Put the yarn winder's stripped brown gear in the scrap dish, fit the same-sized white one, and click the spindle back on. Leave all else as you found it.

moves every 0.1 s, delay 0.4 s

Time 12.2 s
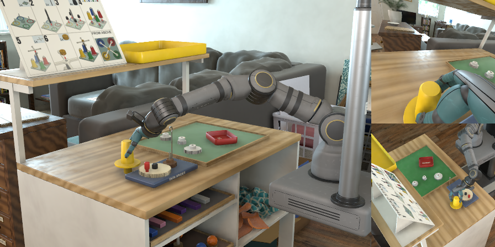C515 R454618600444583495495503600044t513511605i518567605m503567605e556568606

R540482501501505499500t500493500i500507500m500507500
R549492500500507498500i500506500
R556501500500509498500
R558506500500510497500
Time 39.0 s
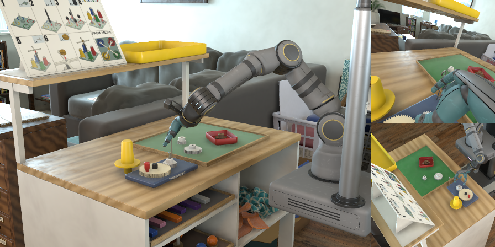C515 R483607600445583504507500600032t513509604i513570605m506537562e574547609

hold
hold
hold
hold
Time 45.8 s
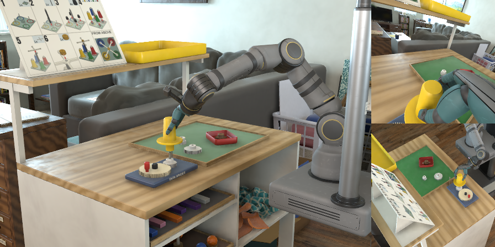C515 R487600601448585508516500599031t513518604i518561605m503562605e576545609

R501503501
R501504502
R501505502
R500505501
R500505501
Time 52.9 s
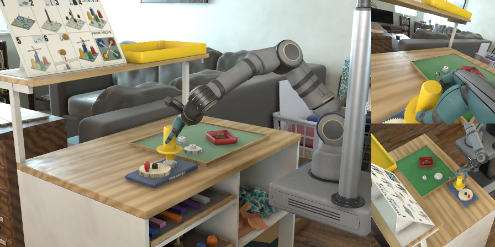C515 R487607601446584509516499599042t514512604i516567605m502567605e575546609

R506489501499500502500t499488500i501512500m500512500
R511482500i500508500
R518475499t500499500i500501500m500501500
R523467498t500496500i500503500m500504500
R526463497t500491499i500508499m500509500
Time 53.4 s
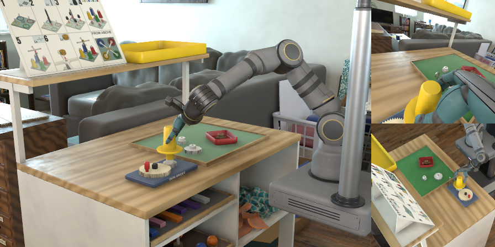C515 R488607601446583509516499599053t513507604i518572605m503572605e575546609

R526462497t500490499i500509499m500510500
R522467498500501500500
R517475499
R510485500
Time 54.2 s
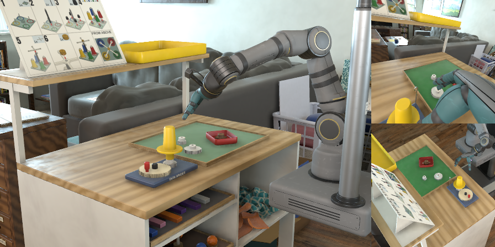C515 R501586599444582509516500599081t513489603i518589604m503589605e595535603

R500499502
hold
hold
hold
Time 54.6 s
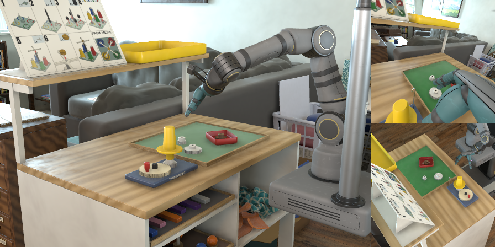C515 R503584599444583509516500599081t513489603i518589604m503589605e596534602

hold
hold
hold
hold
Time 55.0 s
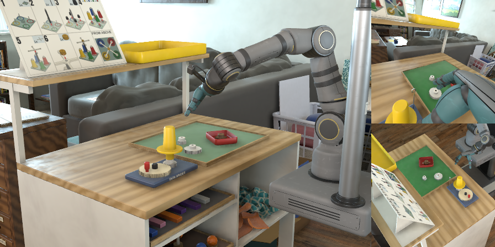C515 R502584599444583509516500599081t513489603i518589604m503589605e596534602

hold
hold
hold
hold
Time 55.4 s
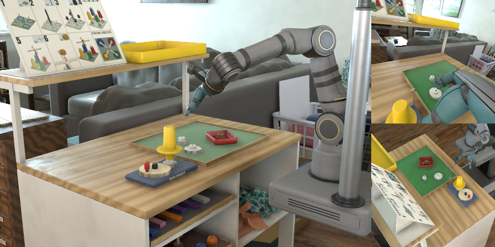C515 R502584599444583509516500599081t513489603i518589604m503589605e596534602

done
